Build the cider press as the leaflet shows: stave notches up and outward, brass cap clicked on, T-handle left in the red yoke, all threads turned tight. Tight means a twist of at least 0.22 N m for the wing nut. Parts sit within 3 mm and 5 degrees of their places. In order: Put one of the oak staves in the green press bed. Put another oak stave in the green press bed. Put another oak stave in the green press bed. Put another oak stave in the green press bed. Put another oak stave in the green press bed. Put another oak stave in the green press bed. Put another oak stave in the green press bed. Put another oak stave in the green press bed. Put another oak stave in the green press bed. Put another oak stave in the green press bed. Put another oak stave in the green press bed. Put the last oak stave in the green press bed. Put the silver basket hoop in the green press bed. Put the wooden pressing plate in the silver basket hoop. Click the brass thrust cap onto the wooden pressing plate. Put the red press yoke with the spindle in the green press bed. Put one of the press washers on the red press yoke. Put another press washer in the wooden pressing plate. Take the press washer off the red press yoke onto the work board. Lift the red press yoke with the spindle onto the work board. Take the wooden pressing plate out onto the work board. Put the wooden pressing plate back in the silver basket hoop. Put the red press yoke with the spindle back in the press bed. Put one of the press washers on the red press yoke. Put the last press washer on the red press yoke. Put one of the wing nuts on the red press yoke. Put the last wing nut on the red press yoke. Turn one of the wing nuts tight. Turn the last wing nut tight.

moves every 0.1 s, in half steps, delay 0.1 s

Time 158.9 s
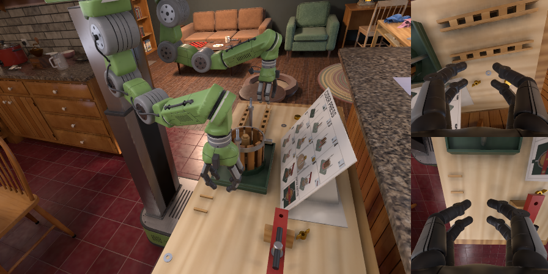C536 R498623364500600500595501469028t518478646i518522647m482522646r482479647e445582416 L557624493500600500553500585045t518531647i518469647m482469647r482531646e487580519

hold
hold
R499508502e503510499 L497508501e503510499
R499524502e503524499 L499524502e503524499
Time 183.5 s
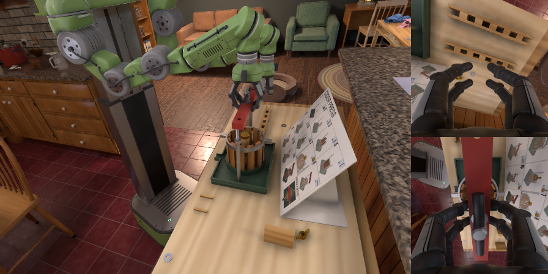C536 R524595425499600500594501465029t518478645i518523646m482523645r482478646e452555441 L556621500500600500507500600025t518521647i518480646m482480646r482521647e484579521

hold
hold
hold
hold
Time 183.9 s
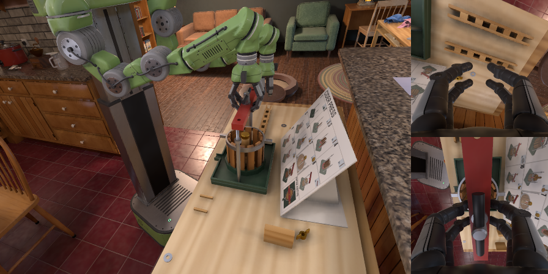C536 R524595425500600500594500465029t518478645i518523646m482523645r482478646e451556441 L556620500500600500507500600025t518521647i518480646m482480646r482521647e484579521

hold
hold
hold
hold
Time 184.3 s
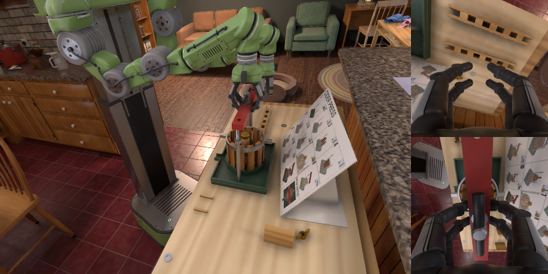C536 R524595425500600501594500465029t518478645i518523646m482523645r482478646e451556441 L556620500500600500507500600025t518521647i518480646m482480646r482521647e484579521

R496492500
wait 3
R494496499
R489498500
R487500501498500499500
R487502501
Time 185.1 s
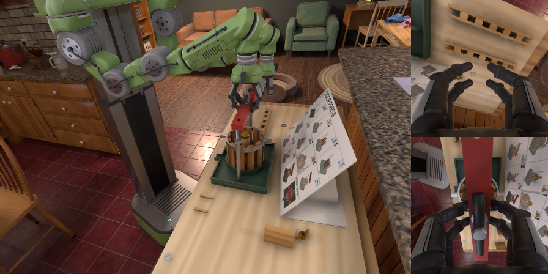C536 R523595424500600501594501465029t518478645i518523646m482523645r482478646e451556441 L556620500500600500507500600025t518521647i518480646m482480646r482521647e484579521

R491504500m500458475
R494506499
R496506498
R496506500
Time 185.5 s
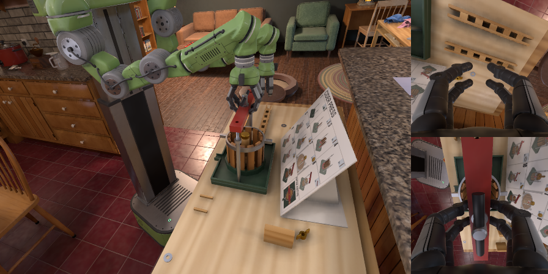C536 R522597424500600500594500465029t518478645i518523646m482523645r482478646e450558441 L556620500500600500507500600025t518521647i518480646m482480646r482521647e484579521

R496506500
R495506502
R496504500
R496504500
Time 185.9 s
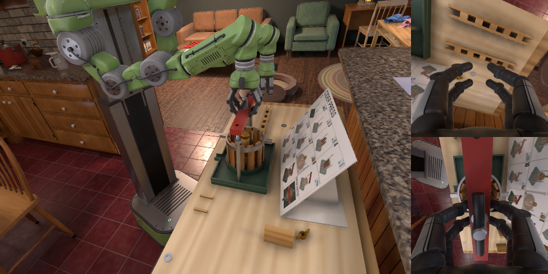C536 R522600424500600500594500465029t518478645i518523646m482523645r482478646e450560441 L556620500500600500507500600025t518521647i518480646m482480646r482521647e484579521

R496504500
R496506500
R496506500
R496506500
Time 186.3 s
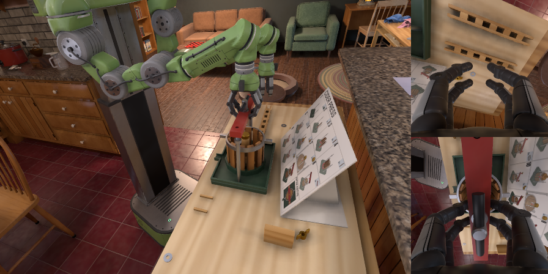C536 R522602424500600500594500465029t518478645i518523646m482523645r482478646e450562441 L556620500500600500507500600025t518521647i518480646m482480646r482521647e484579521

R496506500
R496506500
R496506500
R497504501
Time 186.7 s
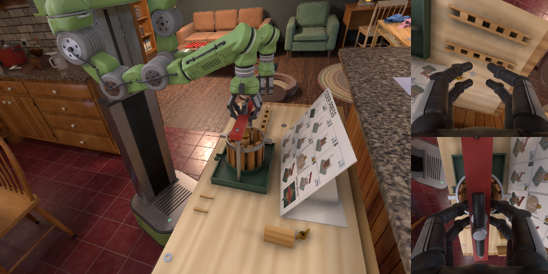C536 R522605424500600500594500465029t518478645i518523646m482523645r482478646e449564441 L556620500500600500507500600025t518521647i518480646m482480646r482521647e484579521

R496504500
R496506500
R496504500
hold
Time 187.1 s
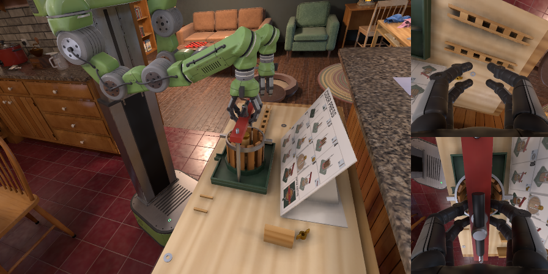C536 R522607424500600500594500465029t518478645i518523646m482523645r482478646e449566441 L556620500500600500507500600025t518521647i518480646m482480646r482521647e484579521

hold
Lt500501500i500499500m500499500r500501500
Lt500509503i500490503m500490503r500509502
Lt500526505i500473505m500473505r500527504
Lt500542502i500458502m500458502r500542502
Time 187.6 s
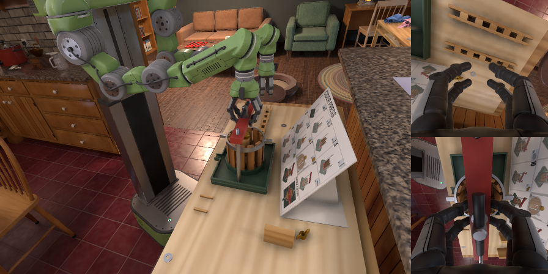C536 R522608424500600500594500465029t518478645i518523646m482523645r482478646e449566441 L556620500500600500507500600037t518527649i518474648m482474648r482526648e484579521

Lt500539497i500458497m500458497r500542497
Lt500525495i500472495m500472495r500528495
Lt500513496
hold
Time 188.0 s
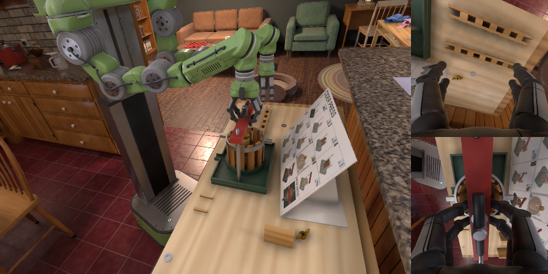C536 R522608424500600500594500465029t518478645i518523646m482523645r482478646e449566441 L556620500500600500507500600126t518571647i518429648m482429647r482571647e485579521

hold
Lt500499500
R496498500t500522491i500468485m500468485r500532485 L498500499500496500500t500492501i500503500m500504500r500496500
Rt500507498i500490497m500490497r500510497 L510508498500486500500t500486500i500509500m500509500r500490500
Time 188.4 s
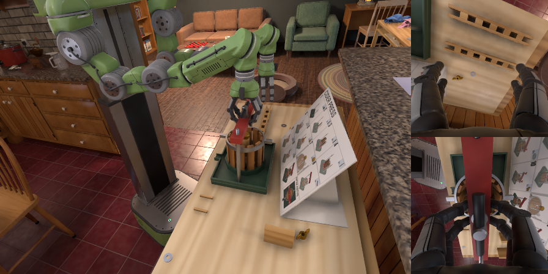C536 R522608424500600500594500465029t518478645i518523646m482523645r482478646e449566441 L556620500500600500507500600126t518574646i518427647m482427646r482574646e485579521

R496496500t500499500i500501500m500501500r500499500 L526520496500468500500t500488500i500512500m500512500r500488500
Rt500498500 L547540492501444498500t500492500i500511500m500511500r500488500
R498494499t500498500i500501500m500501500r500498500 L567556488500422496500t500495500i500511500m500511500r500488500
Rt500498500i500501500m500501500r500498500 L580572483501408494500t500496500i500511500m500512500r500488500
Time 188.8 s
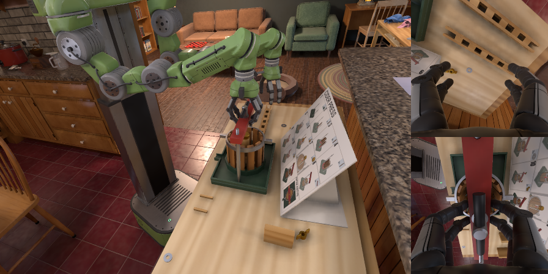C536 R522607424500600500594500465034t518475646i518525646m482526646r482475646e449566441 L563627499499600500478500598103t518559647i518440647m482441647r482559647e489579519

R496490500t500494500i500506500m500506500r500493500 L582580483503404493500t500495500i500511500m500512500r500488500
R496472500t500492500i500507500m500506500r500492500 L572588486503416493500t500494500i500511499m500512498r500488496
R496450498t500495500m500505500r500494500e505458498 L555586489503436493500t500492500i500511494m500512492r500488491
R493426495t500498501e506438496 L529576493501462494500t500492500i500512489m500512487r500487486
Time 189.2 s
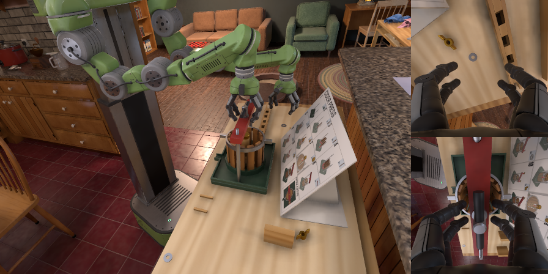C536 R522604424500600500594500465047t518468646i518531646m482531646r482468646e449565441 L579644495501600503426498567081t518552647i518454646m482456645r482543644e503580515

R487416485500502500500m500502501e501430492 L510558498t500491497i500512485m500512486r500488488e511526496
R471428461500508500500 L497532501500496496500t500491494i500511490m500511492r500490493e500524500
R452454435500512500500e494474484 Lt500491490i500509494m500503496r500497497e498512499
R433484414502516501500 Lt500489487i500503498m500503499r500497499
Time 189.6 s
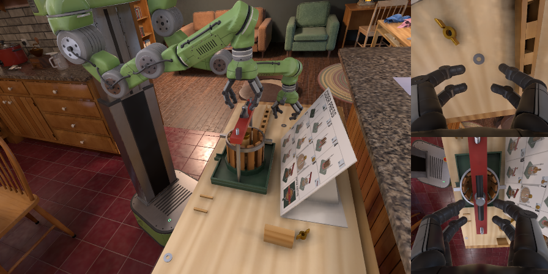C536 R519589419500600499593499462049t518467647i518533646m482533647r482467646e448553439 L582654495502600504418499558053t518540642i518470632m482471631r482528631e507583514

R417510405502518501500e447506461 Lt500489490i500503500m500503500r500498500e503502499
R403532412502520501500 Lt500491494i500502500m500503500
R395550425499520502500 Lt500498502i500505499m500504499r500496499
R394574442499520502500 Lt500496501i500516493m500515493r500484493
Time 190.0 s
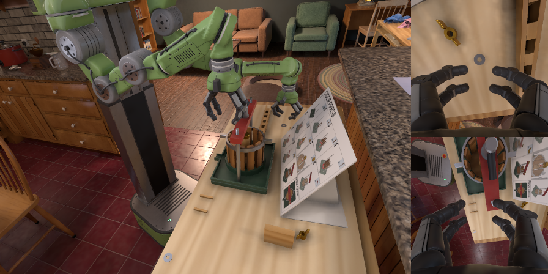C536 R502592401501600500587499450049t518467647i518533646m482533647r482467646e437554433 L582654495502600504418500558037t518527631i518474631m482474631r482526631e506583514

R396590452499522502500 Lt500502499i500499500m500500501r500500501
R401600463499524502500 Lt500497497i500498501m500498501r500502501
R401602472499524502500 Lt500499499i500492503m500493503r500508503
R400604478501524503500e431576518 Lm500496501
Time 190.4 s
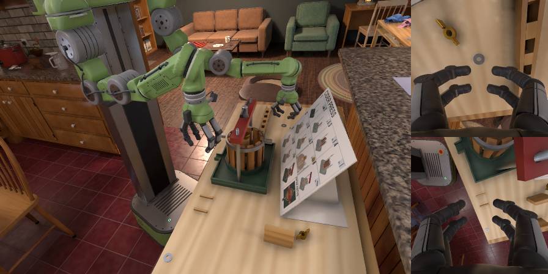C536 R482610393501600500578499438049t518467647i518533646m482533647r482467646e422570432 L582654495503600503418500558032t518526630i518478629m482477630r482522630e506583514

R406596480501522503500e435566519 Le503502499
R424576484499518502500e452550516 Le503498499
R446552489499514502500 L498496499
R471526496
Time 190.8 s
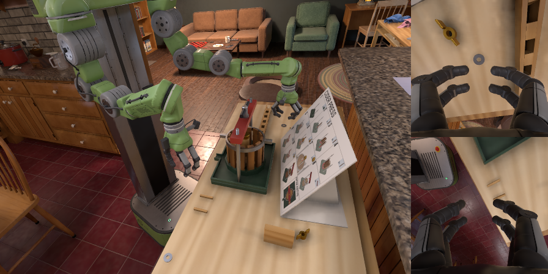C536 R465627389501600500568499427049t518467647i518533646m482533647r482467646e408584437 L582654495503600504418500558034t518525631i518475630m482475631r482525630e506584514

hold
hold
hold
hold
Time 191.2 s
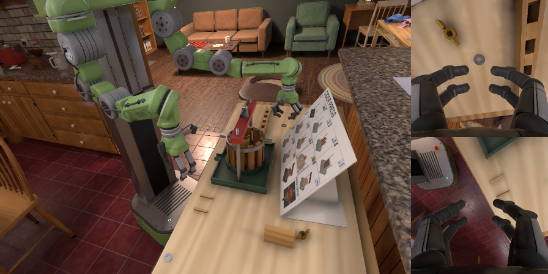C536 R463630389500600500567500426049t518467647i518533646m482533647r482467646e406587438 L582654495503600504418500558034t518525631i518475630m482475631r482525630e506583514

hold
hold
R500500500 L498498499
hold
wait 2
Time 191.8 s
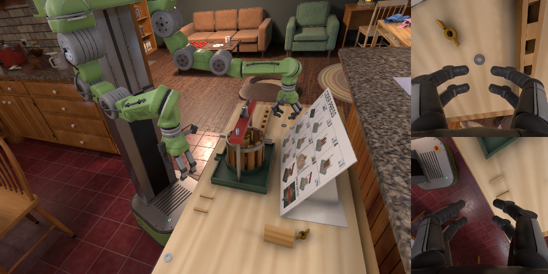C536 R463630388500600500567500426049t518467647i518533646m482533647r482467646e406587438 L582654495503600504418500558034t518525631i518475630m482475631r482525630e506583514

L497500501
L498514499
L498530499
L498544499
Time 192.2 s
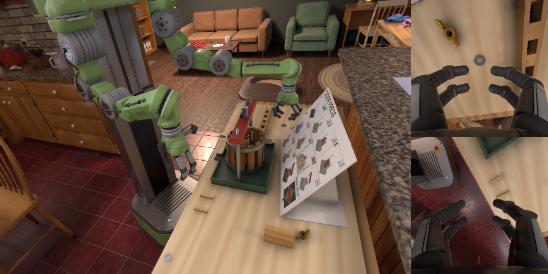C536 R463630389500600500567500426049t518467647i518533646m482533647r482467646e406587438 L582656494503600504418500558034t518525631i518475630m482475631r482525630e507584514

L497544501
L497534501
L497522501
hold
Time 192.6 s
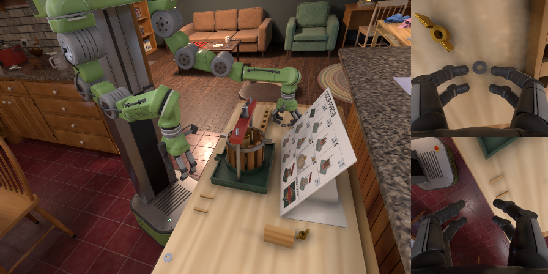C536 R463630388500600500567500426049t518467647i518533646m482533647r482467646e406587438 L582664494502600504418500558034t518525631i518475630m482475631r482525631e508586514

hold
hold
L498500499
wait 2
Lt500496500i500502500m500503500r500497500
Lt500494500i500508500m500508500r500492500
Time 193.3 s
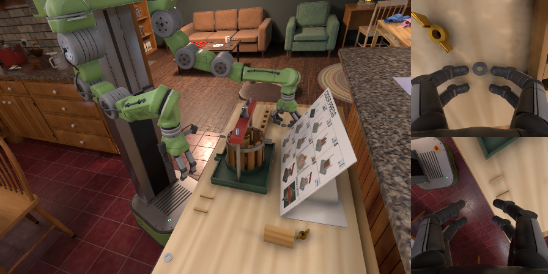C536 R463630389500600500567500426049t518467647i518533646m482533647r482467646e406587438 L582665494503600504418500558034t518525630i518475630m482475631r482525631e508586514

Li500510500m500507500r500493500
Li500504500m500505500
L497500501t500498500i500504500m500505500r500496500
hold
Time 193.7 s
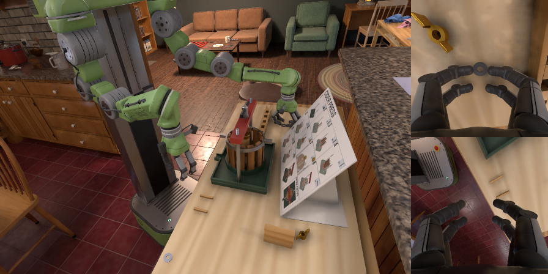C536 R463630388500600500567500426049t518467647i518533646m482533647r482467646e406587438 L582665494502600504418500558021t518520630i518483630m482481631r482518630e508586513

Lt500497500
Lt500500499i500502499m500502499r500498499
Lt500498499i500505498m500504498r500496498
hold
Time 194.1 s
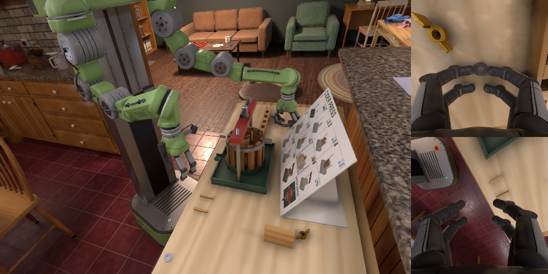C536 R463630388500600500567500426049t518467647i518533646m482533647r482467646e406587438 L582665494503600503418500558020t518519630i518483630m482486630r482515630e508586514

Lt500496499i500506498m500504498r500495498
Lm500503499
Li500507498
Lr500499500
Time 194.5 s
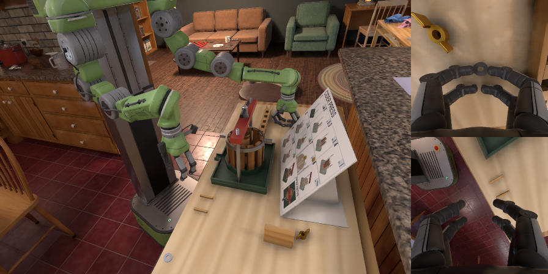C536 R463630388500600500567500426049t518467647i518533646m482533647r482467646e406587438 L582665494503600503418500558019t518519630i518483630m482490628r482510628e508586514

hold
L497500501
L497494501
L497486501i500505498m500499501r500501501
L498478499t500497499r500502501
L496470498t500498499i500503498m500498501
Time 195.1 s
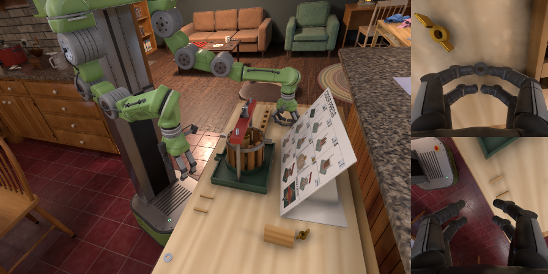C536 R463630388500600500567500426049t518467647i518533646m482533647r482467646e406587438 L582664494503600503418500558019t518519631i518484631m482490629r482510629e508586514

L489446486i500503499m500498501r500502501
L481422470i500502499m500498501r500502501
L469404441500498500500m500498501r500502501
L457400420t500499499
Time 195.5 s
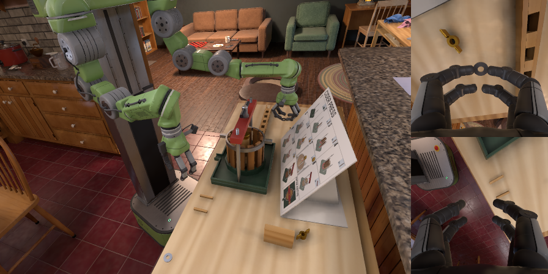C536 R463630389500600500567500426049t518467647i518533646m482533647r482467646e406587438 L580652490503600503418501558019t518519631i518484631m482488630r482512630e505584513

L451402404499496502500
L448406400499496502500t500498499i500504498m500501499r500499499
L447410398501496503500t500496499i500505498m500503499r500497499
L445410397501496503500t500496498i500506497m500503498r500497498
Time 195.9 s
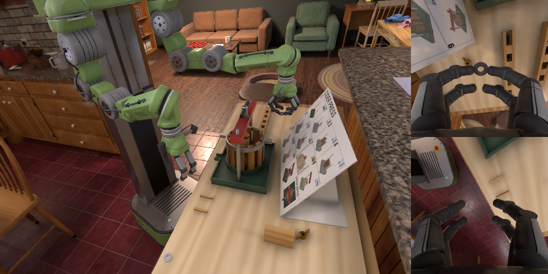C536 R463630388500600500567500426049t518467647i518533646m482533647r482467646e406587438 L570633471504600503417501556019t518519631i518484631m482488630r482513629e500576506

Re501498498 L443410396499494502500t500494498i500507497m500504499r500496499e490454448
L442412398t500495498m500502499e492456448
L440414399499496502500i500506497m500501500r500499500e494456445
L440412399499496502500t500496499i500506498m500499501r500501501e493450440
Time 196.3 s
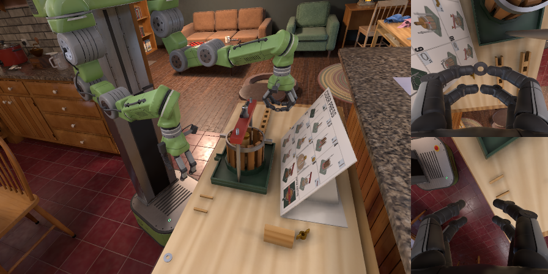C536 R463630388500600500567500426049t518467647i518533646m482533647r482467646e406586438 L559615451503600504415501553018t518519631i518484631m482491628r482509628e497567496

L434416401499496502500t500497498i500505498m500498501r500502501e492452438
L432418402i500504498m500498501r500503501e488450438
L422428404499498502500t500498498i500504498m500498501
L412436407500498500500t500498499r500502501e473456442
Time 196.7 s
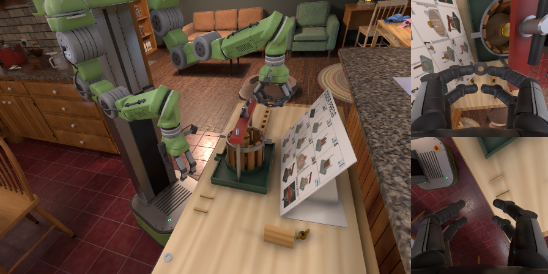C536 R463630388500600500567500426049t518467647i518533646m482533647r482467646e406586438 L546598430503600504414501551018t518519631i518484631m482490629r482511629e494557485

L402456411500498500500e465472445
L395474417499498502500i500503499e459486449
L400496430499498502500m500499500e461500459
L417516446
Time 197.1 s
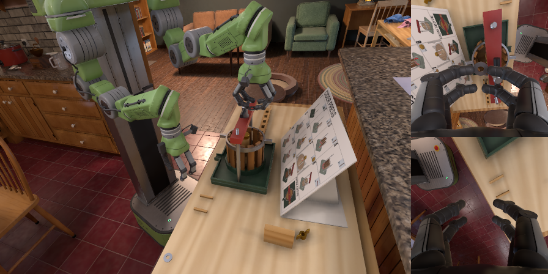C536 R463630388500600500567500426049t518467647i518533646m482533647r482467646e406586438 L526591412503600504413500550018t518519631i518484631m482489630r482512630e486550474

L447534466
L474542484
L492530499
L498512504
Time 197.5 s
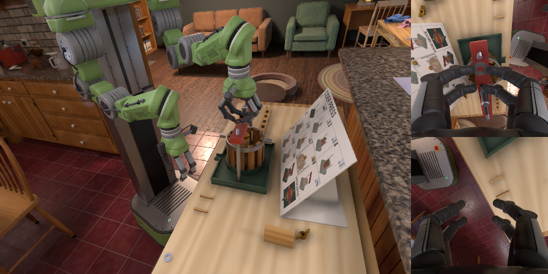C536 R463630388500600500567500426049t518467647i518533646m482533647r482467646e406586438 L516598405502600504413500549018t518519631i518484631m482488630r482512630e481554470

hold
R498498504
hold
hold
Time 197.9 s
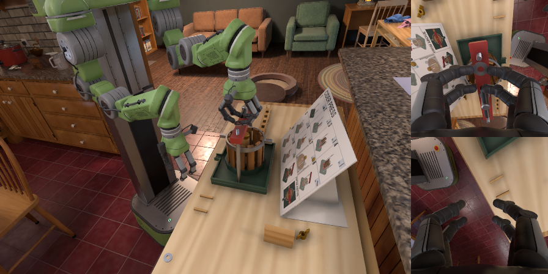C536 R463630388500600500567500426049t518467647i518533646m482533647r482467646e406586438 L516598406502600504413500549018t518519631i518484631m482488630r482512630e481555470

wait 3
L500500504
hold
L500500504
hold
hold
L495500496
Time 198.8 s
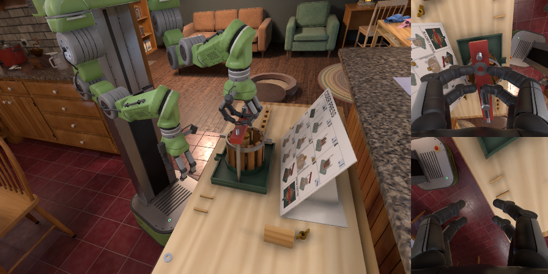C536 R463630388500600500567500426049t518467647i518533646m482533647r482467646e406586438 L516599406502600504413500549018t518519631i518484631m482488630r482512630e481555470

L492502488500498500500
L493504486
L494504489
L495504496498500499500
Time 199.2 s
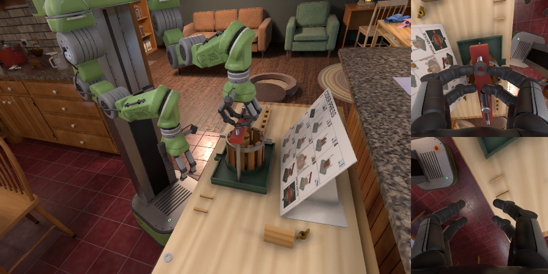C536 R463630388500600500567500426049t518467647i518533646m482533647r482467646e406586438 L515599404502600504413500549018t518519631i518484631m482488630r482512630e481555468

hold
L498502504
L499502502
L499504502
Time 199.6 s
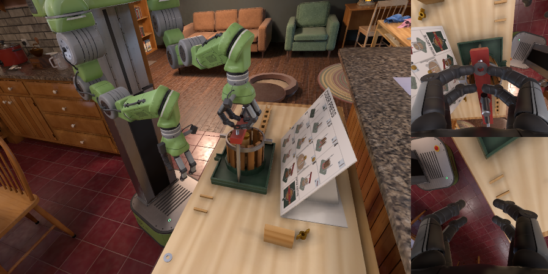C536 R463630388500600500567500426049t518467647i518533646m482533647r482467646e406586438 L515600403503600504413501549018t518519631i518484631m482488630r482512630e480556468

L499504502
L500506504
L500506504
L500504504
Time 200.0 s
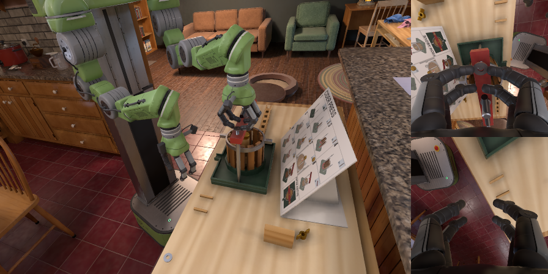C536 R463630388500600500567500426049t518467647i518533646m482533647r482467646e406586438 L515601402502600503413500549018t518519631i518484632m482488630r482512630e480556468

hold
hold
hold
L498504504
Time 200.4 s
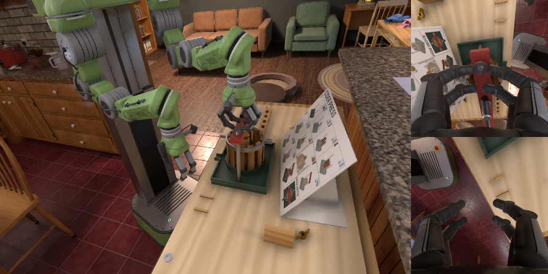C536 R463630388500600500567500426049t518467647i518533646m482533647r482467646e406586438 L515602402502600503413500549018t518519631i518484631m482488630r482512630e480557468

L498510504
L498514504
L498514504
L501510503
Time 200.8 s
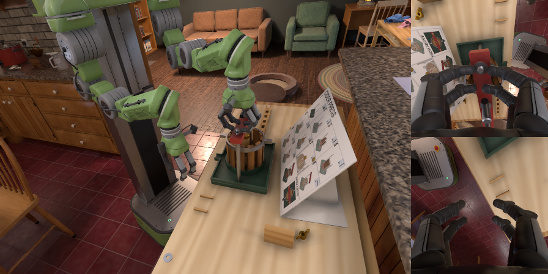C536 R463630388500600500567500426049t518467647i518533646m482533647r482467646e406586438 L515604402502600504413500549018t518519631i518484631m482488630r482512630e480558468

L501506503
L498502504
hold
hold
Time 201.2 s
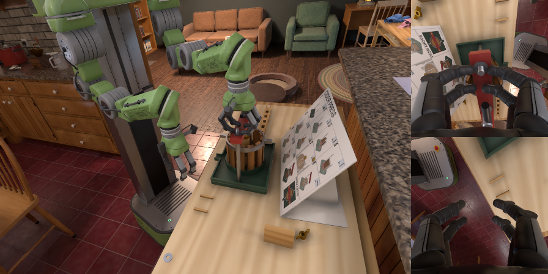C536 R463630388500600500567500426049t518467647i518533646m482533647r482467646e406586438 L515606402503600504413500549018t518519631i518484631m482488630r482512630e480559468

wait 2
Rt500499500r500500501
Rt500494502i500506502m500506501r500494502
Rt500481504i500520504m500519503r500481504
Rt500469502i500532502m500532502r500468502
Rt500471498i500533498m500533498r500467498
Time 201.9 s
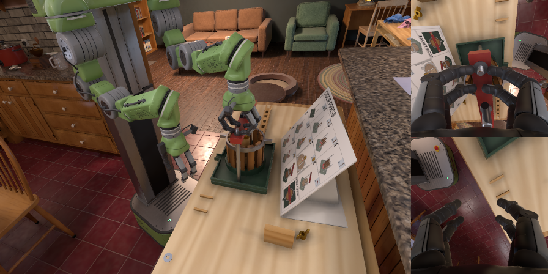C536 R463630388500600500567500426076t518454650i518546650m482546650r482454650e406586438 L515606403502600503413500549018t518519631i518484631m482488630r482512630e480559468

Rt500479496i500522496m500522496r500478496
Rt500489497i500511497
Rm500504499
hold
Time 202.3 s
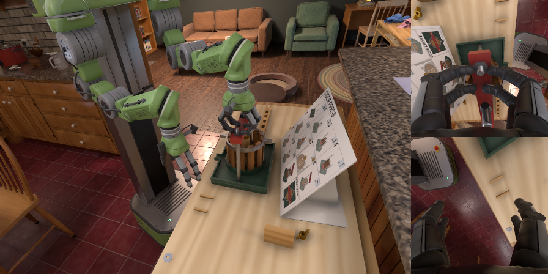C536 R463630388500600500567500426126t518427647i518573647m482573647r482427647e406586438 L515606403502600503413500549018t518519631i518484631m482488630r482512630e480559468

hold
R493504475t500506500i500497500m500497500r500503500 Lt500499499i500502499
R487510446500502500500t500512500i500491500m500491500r500508500 L499498502t500499500i500501500
R479518408t500512500i500488500m500489500r500512500 L499496502t500501500i500499500
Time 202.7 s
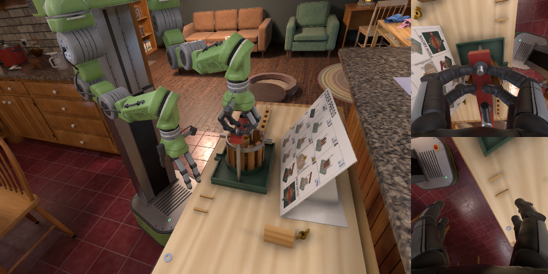C536 R462630385500600500567500426125t518430647i518571647m482572647r482429647e407586437 L515606403502600503413500549019t518519631i518484632m482488630r482512630e480559468

R472522380497502501500t500509500i500489500m500489500r500511500 L499492502t500502500m500498500r500502500
R467526365497504501500t500506500i500489500m500489500r500511500 L499476502t500503500i500497500m500497500r500503500
R467528365495504502500t500504500i500489500m500489500r500511500 L502456505t500506499i500493499m500490500r500510500
R467532365t500504500i500489500m500489500r500511500 L510440517500498500500t500505500i500492500m500489501r500511501
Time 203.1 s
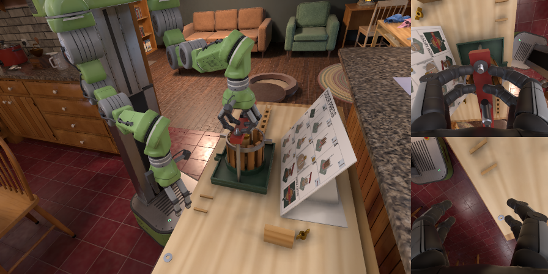C536 R456636361499600500565501424098t518442647i518556647m482557647r482443647e411586424 L515603402503600503413501549023t518521631i518482632m482486630r482514630e480558468

R469536371495502502500t500506500i500489499m500489500r500511500 L524434535502494501500t500503500i500494500
R473546388t500507500i500488494m500489496r500511495 L544440559501490503500
R479554410494502499500t500508500i500488489m500489491r500511490 L563450580499486502500i500499499m500498500r500502500
R488560447494502499500t500508498i500487486m500488485r500512485e503500469 L575470597499482502500e536498548
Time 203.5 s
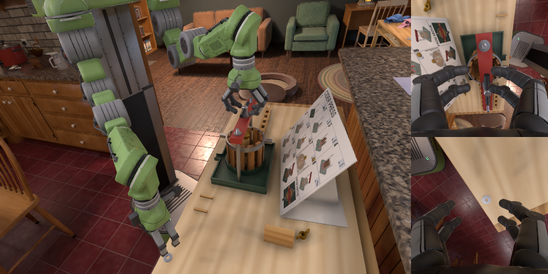C536 R450645335497600500564502423075t518450647i518541643m482542645r482458644e414583406 L521591410502600503410500545034t518526631i518475631m482476631r482524631e482549472

R494554478t500509495i500489490m500489488r500511489e503502488 L582486606499482502500m500499500e537510549
R497536497t500509492i500491495m500490493r500510494e502502496 L582502611501482503500e536514553
Rt500509488i500498498m500497497r500503498e501498498 L577508613500480500500e531514553
Rt500511489i500497499m500497499r500504499e503496499 L567520615500478500500e524524559
